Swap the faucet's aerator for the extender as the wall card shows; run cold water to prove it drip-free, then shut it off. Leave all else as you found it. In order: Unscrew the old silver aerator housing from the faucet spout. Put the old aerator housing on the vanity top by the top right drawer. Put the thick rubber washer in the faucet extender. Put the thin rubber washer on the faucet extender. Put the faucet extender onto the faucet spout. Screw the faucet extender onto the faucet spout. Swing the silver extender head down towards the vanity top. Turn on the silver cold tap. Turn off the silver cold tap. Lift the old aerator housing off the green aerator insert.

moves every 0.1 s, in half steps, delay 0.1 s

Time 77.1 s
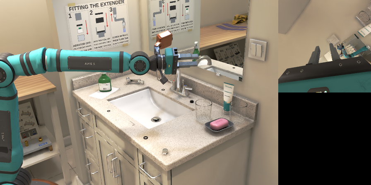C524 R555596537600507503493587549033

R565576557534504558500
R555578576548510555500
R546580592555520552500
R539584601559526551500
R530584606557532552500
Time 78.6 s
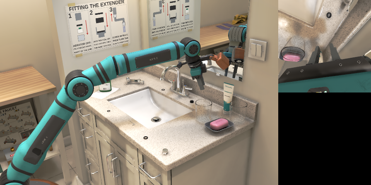C524 R571654603528596508530483594033

R453562577495554538500
R462558554495540527500
R474554533496524518500
R486544514499512509500
R492532503499504504500
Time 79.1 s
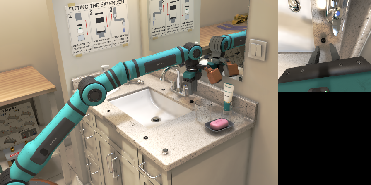C524 R562669619502600501567498574033

R496516499
hold
R497500499
hold
hold
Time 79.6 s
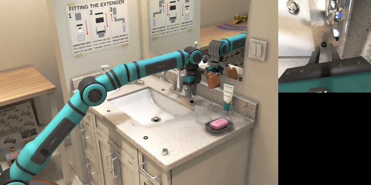C524 R562674620500600500569500573033

hold
hold
R499496496
hold
hold
R497496497
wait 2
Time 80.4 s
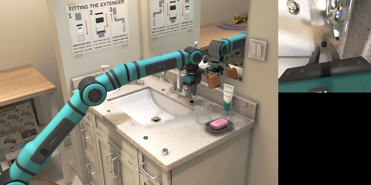C524 R562674620500600500569500573033

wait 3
R497502497
R499508496
R498518494
R499526492499498498500
R498526494
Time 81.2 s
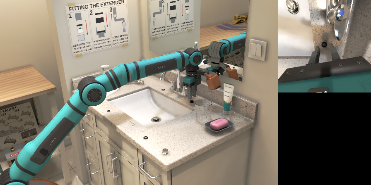C524 R562676619500600500569500573033

R499520496
R497512499
R497506499
hold
hold
